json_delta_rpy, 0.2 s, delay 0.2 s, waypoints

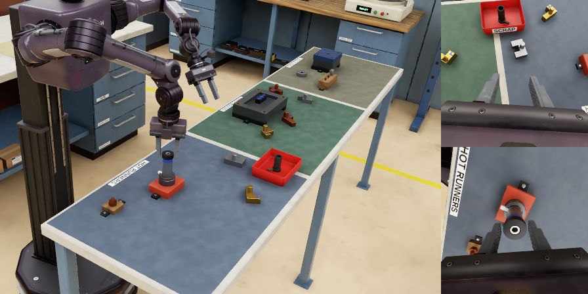R 471 -114 140, 0 0 -100, 95 31 0, 46. L 479 234 202, 57 -24 -79, -39 -92 -1, 50. Base. Camera 1049 -1357 964, -27 83 -50, 93 35 8

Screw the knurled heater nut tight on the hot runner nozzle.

{"right": {"position": {"x": 0.0, "y": -0.4, "z": 0.3}, "rotation": {"roll": 0.0, "pitch": 0.0, "yaw": -0.2}, "grip": 0.07}, "left": {"position": {"x": 0.0, "y": 0.2, "z": 0.0}, "rotation": {"roll": -0.4, "pitch": -0.2, "yaw": -0.5}}, "base": {"forward": -0.4, "left": 0.6, "turn_left": 0.0}}
